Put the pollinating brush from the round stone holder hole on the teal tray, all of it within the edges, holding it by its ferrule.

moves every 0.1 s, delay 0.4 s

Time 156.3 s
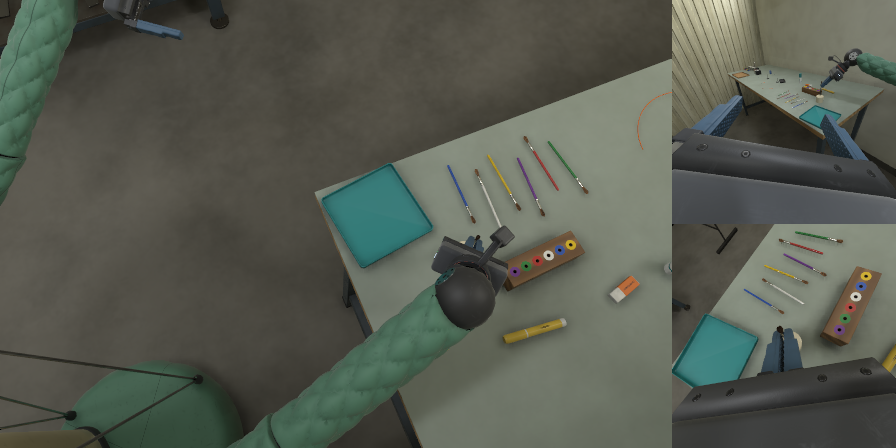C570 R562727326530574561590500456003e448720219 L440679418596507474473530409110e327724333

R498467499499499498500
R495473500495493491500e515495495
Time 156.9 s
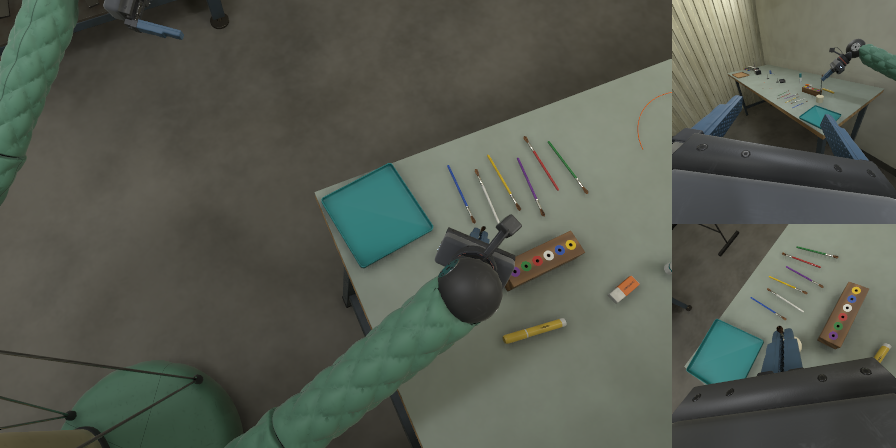C570 R561714326532574559591493460003e451719219 L440679418596507474473530409110e327724333

R468505511478474470500e523494474
R465508513476474473500e524492481
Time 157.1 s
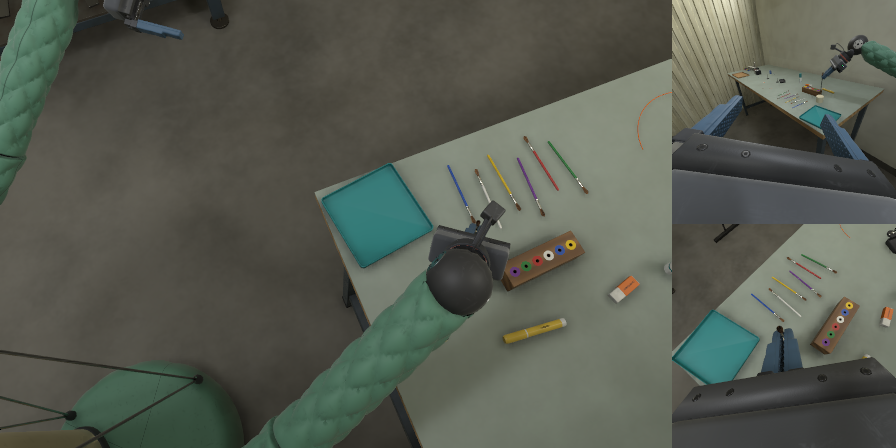C570 R557712327537574557593472476003e455719213 L440679418596507474473530409110e327724333

R463511514474474474500e524489488
R462516514473474475500e524488494
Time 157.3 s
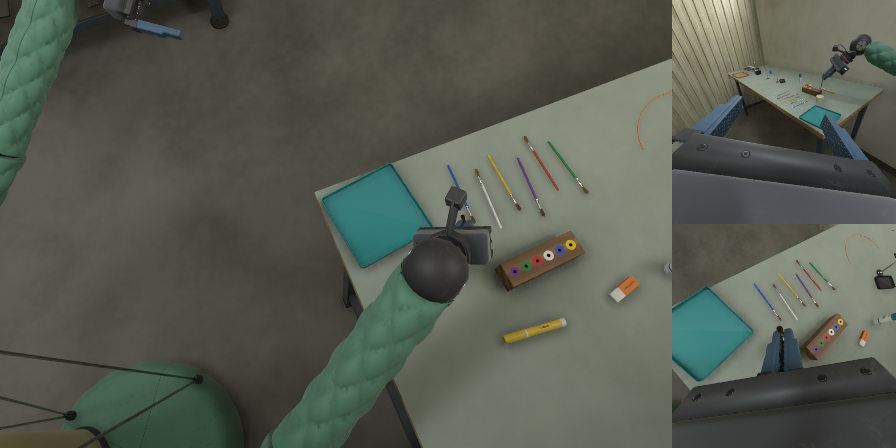C570 R552713330544573552586449500003e459719206 L440679418596507474473530409110e327724333

R462519514472475477500e525486500
R462522514470475478500e525484508
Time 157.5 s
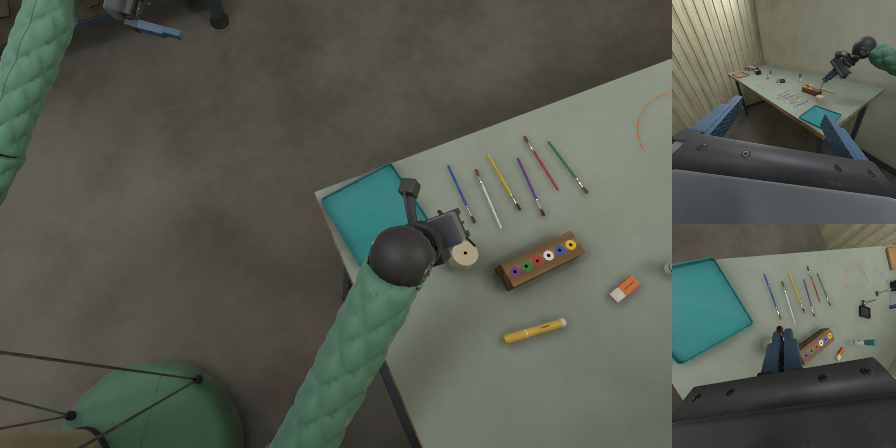C570 R544714333550573548571434526003e464717200 L440679418596507474473530409110e327724333

R465523513469476480500e524483515
R469526511468476483500e522483520
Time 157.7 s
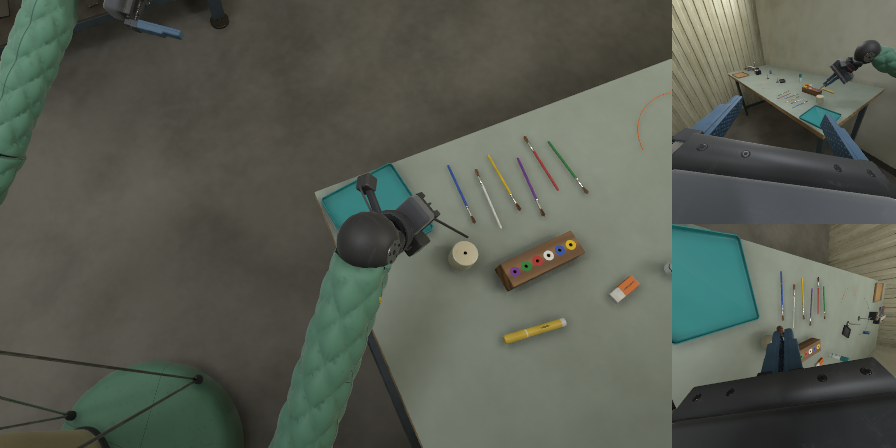C570 R536718337555572543550431552003e469715198 L440679418596507474473530409110e327724333

R472528511467476484500e520482524
R477529509468478486500e517482526
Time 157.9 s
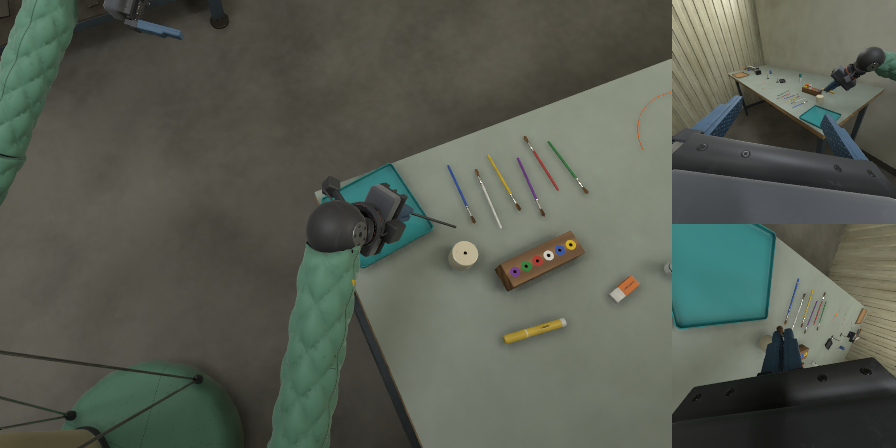C570 R527723340560571537526440576003e474712198 L440679418596507474473530409110e327724333

R483529506472482490500e512485524
R489525503483489495500e504493517
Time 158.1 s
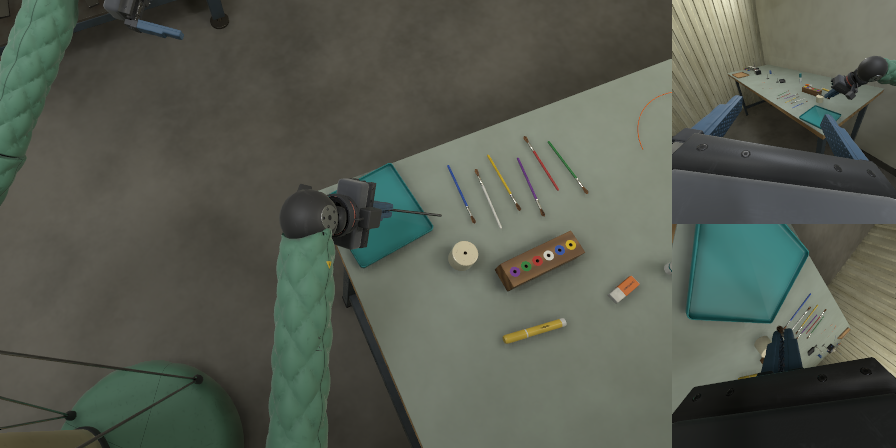C570 R521729343563571530503458591003e479708201 L440679418596507474473530409110e327724333

R494520500494495499500e498500509
R497511499
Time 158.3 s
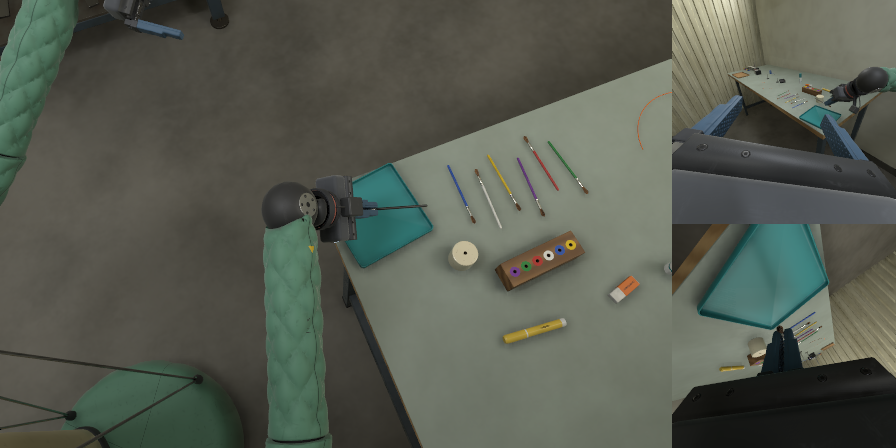C570 R516736345567570523484483597003e483705206 L440679418596507474473530409110e327724333

R499501499500500500500
R500498499
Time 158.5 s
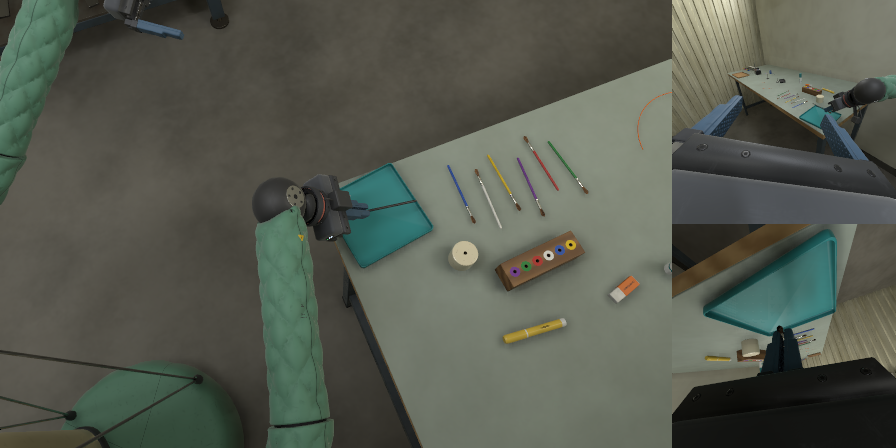C570 R513742346568570519474499597003e484703209 L440679418596507474473530409110e327724333

hold
R500500499
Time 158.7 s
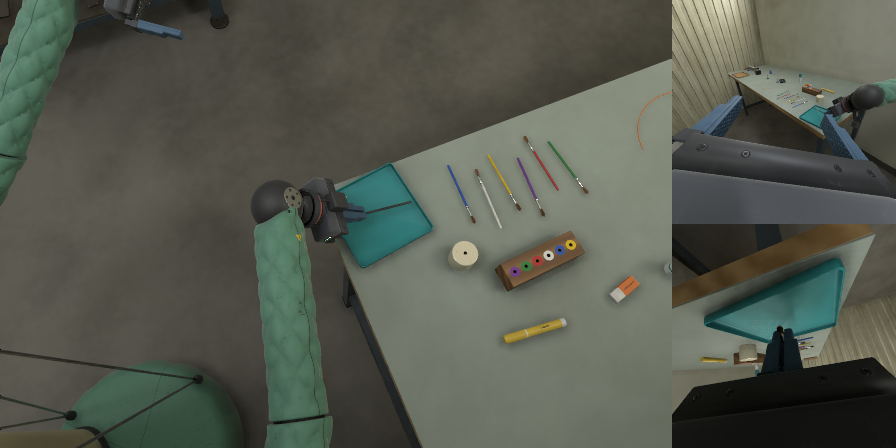C570 R513746346568571519473500596003e484703209 L440679418596507474473530409110e327724333

R500505500
R500510500
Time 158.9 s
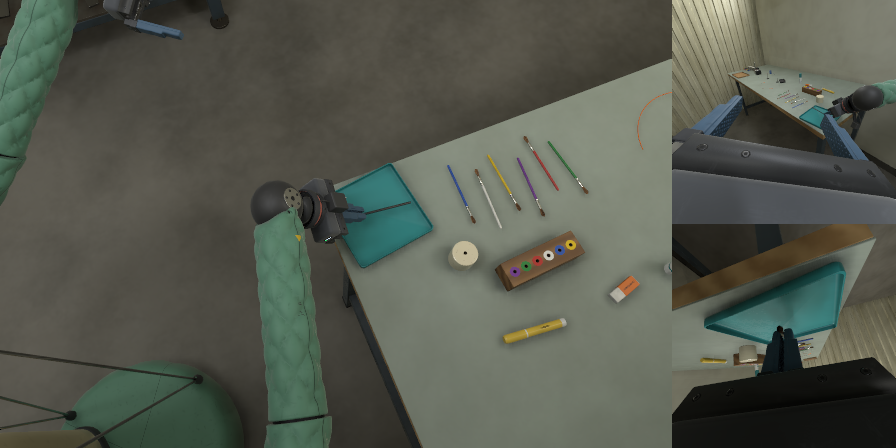C570 R513746347568571519473500596003e484703210 L440679418596507474473530409110e327724333

R500511500
R500509499
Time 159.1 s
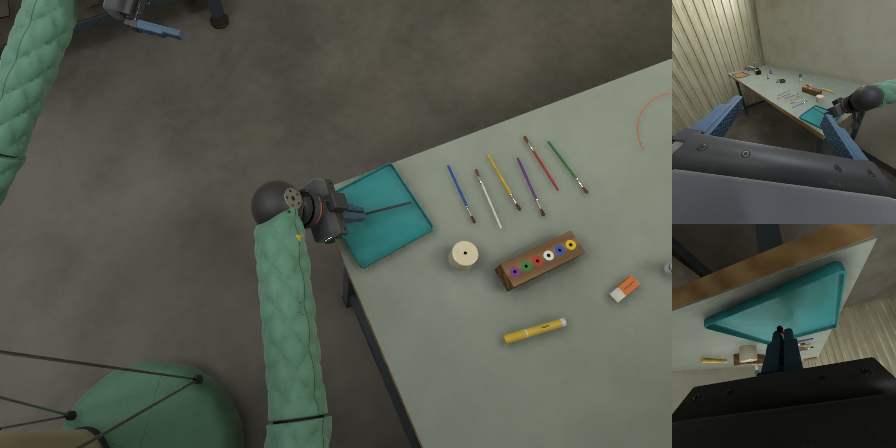C570 R513746347568571519473500596003e484703210 L440679418596507474473530409110e327724333

R499505499
R499501499501500500515
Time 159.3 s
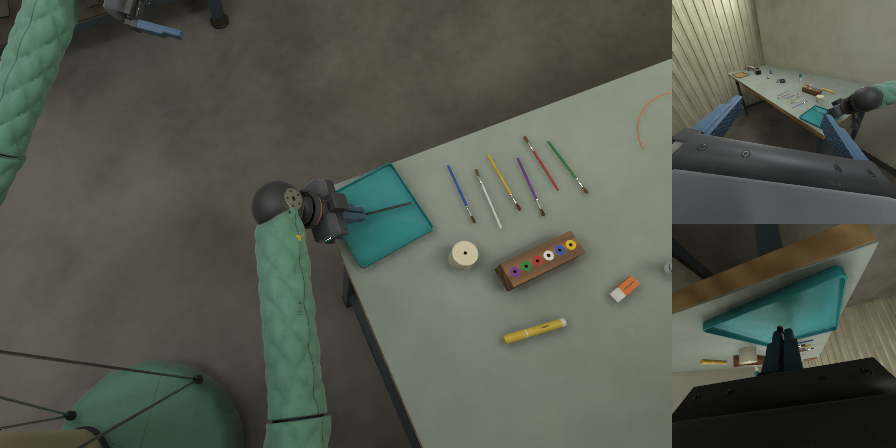C570 R513748347568571519473500596003e483704210 L440679418596507474473530409110e327724333

hold
hold
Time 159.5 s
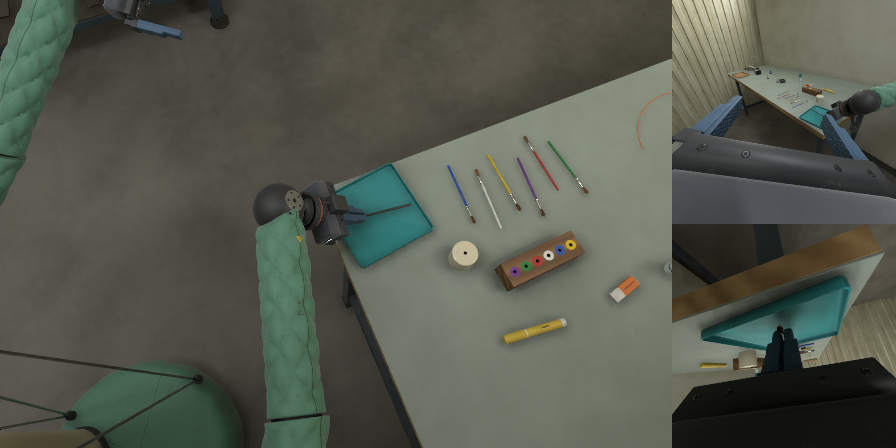C570 R513750347568571519473500596003e482704210 L440679418596507474473530409110e327724333

hold
R500497499500500500518
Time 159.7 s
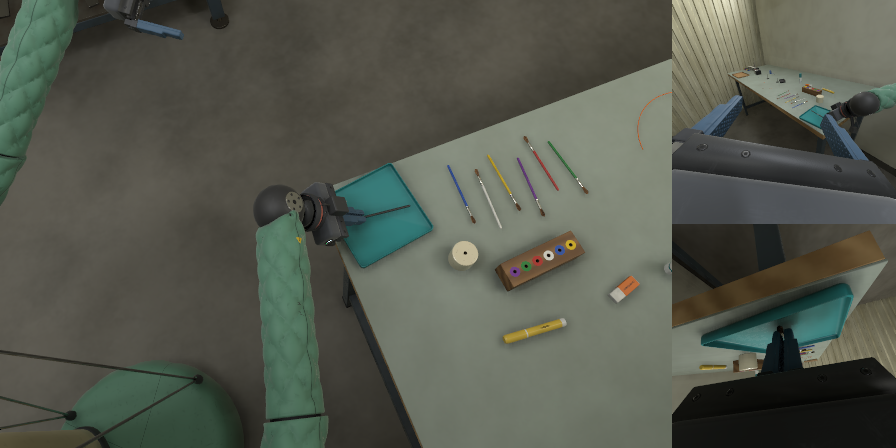C570 R513752347568571519473500596003e481705210 L440679418596507474473530409110e327724333

R499488498
R497476498500500500509e506494505
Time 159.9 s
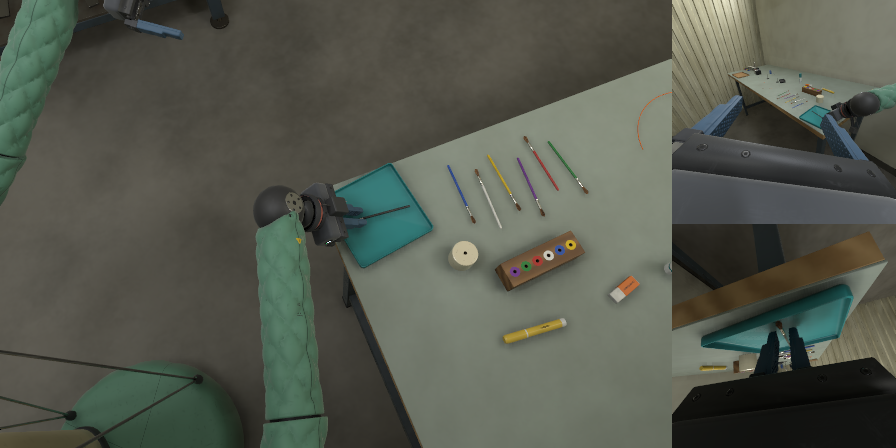C570 R513752347568571520473499596018e481705210 L440679418596507474473530409110e327724333

R494466497e509492505
R490460496e508493505
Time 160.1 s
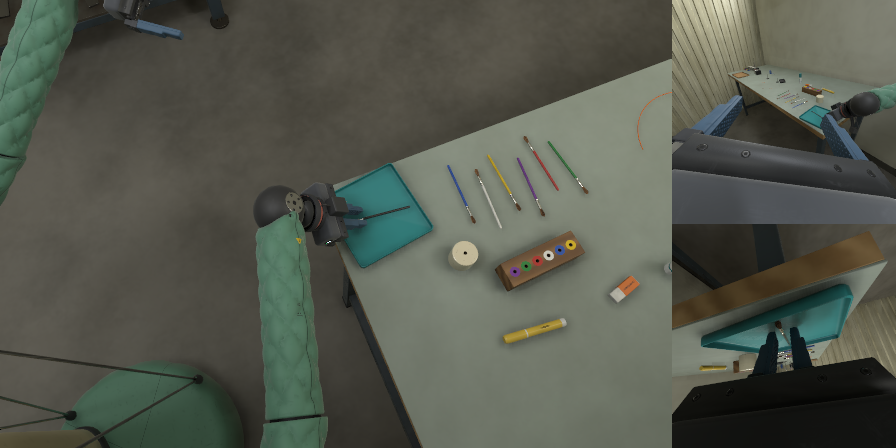C570 R513751347568571519473500596036e481705210 L440679418596507474473530409110e327724333

R488462495e505495505
R488467495e503496505
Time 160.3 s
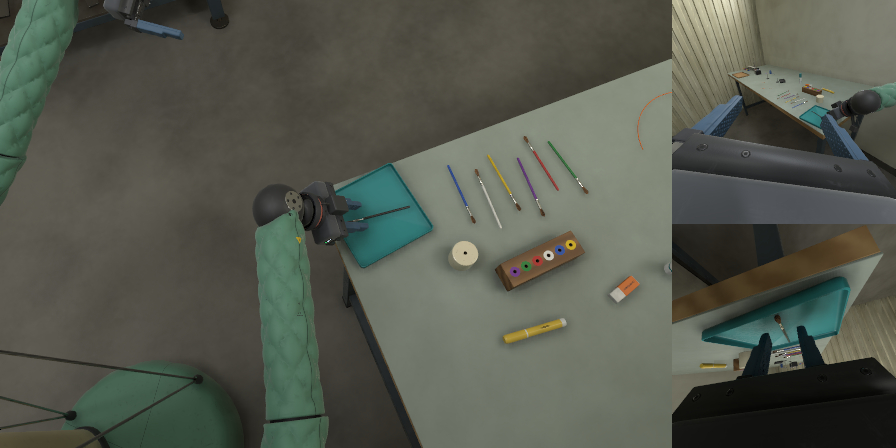C570 R512747347568571519473500596045e483704210 L440679418596507474473530409110e327724333

R490478496e501498506
R492487497e500499506
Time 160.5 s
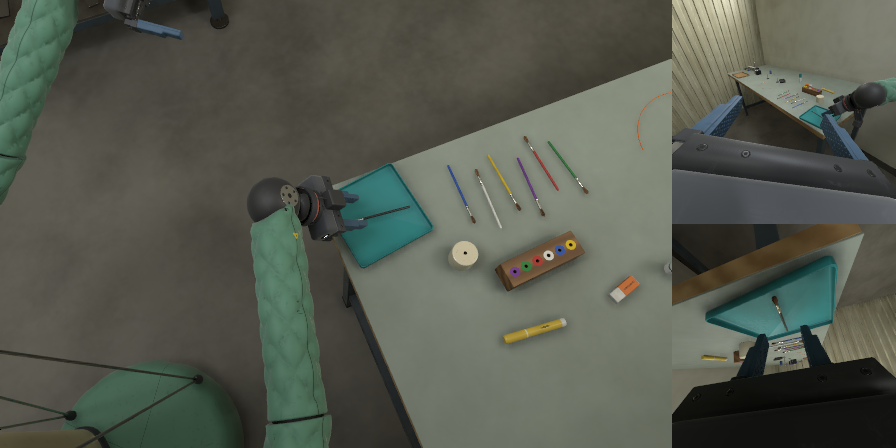C570 R510738346568571520473500596045e485703210 L440679418596507474473530409110e327724333

R496493498
hold
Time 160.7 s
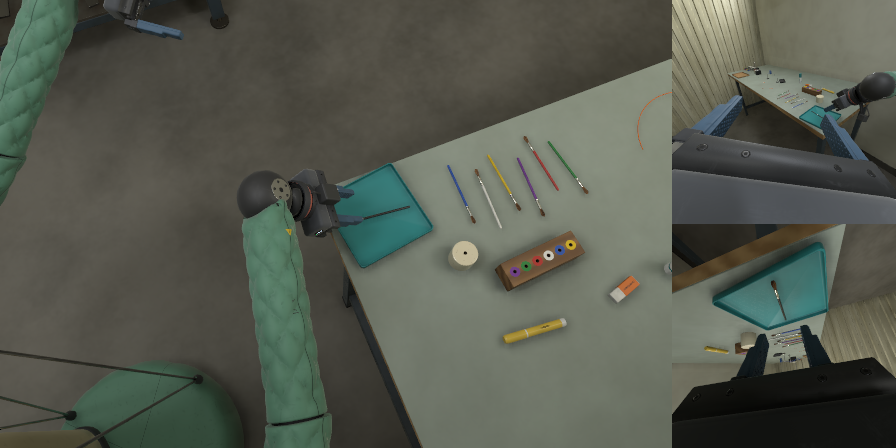C570 R508731346568571520473499596045e486702210 L440679418596507474473530409110e327724333

hold
hold
